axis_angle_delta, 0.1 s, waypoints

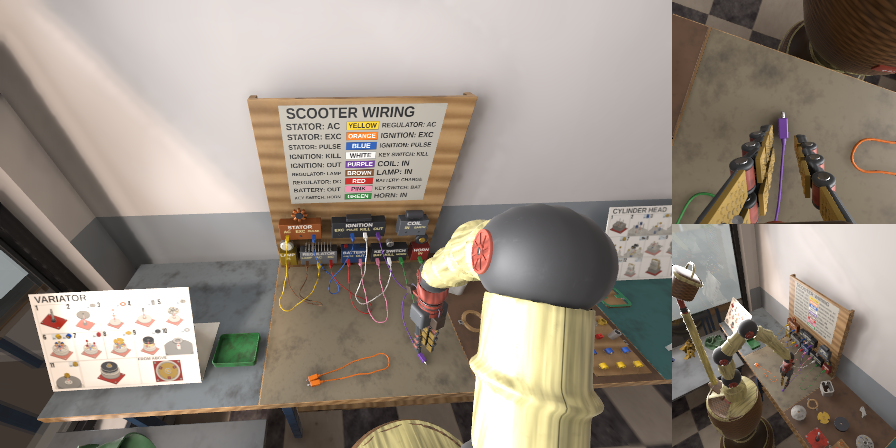R 341 -190 65, -18 -2 -98, -16 99 1, 23. Base. Camera 56 167 864, 73 -21 -65, -27 -96 0

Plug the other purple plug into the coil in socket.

position: -0.1 -0.1 -4.2; rotation: -0.15 -0.58 0.80 0.8
base: 0.0 0.0 0.0
